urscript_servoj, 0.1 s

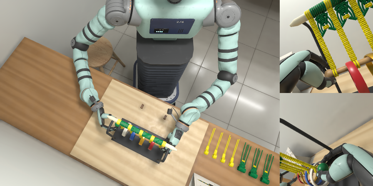R joints 9 48 -11 101 -74 26 -145, 515 -248 936, 28 96 6, 91 -24 -34, 18, tips 13 23 104, 18 53 105, 4 55 105. L joints 47 22 -40 88 15 -38 71, 618 -23 937, 43 -53 -73, -81 12 -57, 17, tips 13 -24 105, 18 -54 105, 3 -54 105. Torso joints 253. Base. Camera 659 -131 1895, -30 -1 -95, -1 100 0
servoj([0.1549, 0.8411, -0.1972, 1.7574, -1.2939, 0.4560, -2.5321]) # right
rq_move(198) # right
set_thumb([0.013, 0.023, 0.104]) # right
set_index([0.018, 0.053, 0.105]) # right
set_middle([0.004, 0.055, 0.105]) # right
servoj([0.8135, 0.3848, -0.7014, 1.5423, 0.2614, -0.6679, 1.2385]) # left
rq_move(200) # left
set_thumb([0.013, -0.024, 0.105]) # left
set_index([0.018, -0.054, 0.105]) # left
set_middle([0.003, -0.054, 0.105]) # left
set_torso([0.253])
set_base([0.000, 0.000, 0.0000])

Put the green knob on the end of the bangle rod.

servoj([0.1692, 0.8810, -0.2345, 1.7651, -1.3026, 0.4352, -2.4263]) # right
rq_move(244) # right
set_thumb([0.014, 0.035, 0.101]) # right
set_index([0.018, 0.046, 0.103]) # right
set_middle([0.004, 0.051, 0.103]) # right
servoj([0.8135, 0.3836, -0.7010, 1.5439, 0.2613, -0.6705, 1.2395]) # left
rq_move(247) # left
set_thumb([0.017, -0.042, 0.099]) # left
set_index([0.017, -0.043, 0.101]) # left
set_middle([0.004, -0.049, 0.103]) # left
set_base([0.000, 0.000, 0.0001])
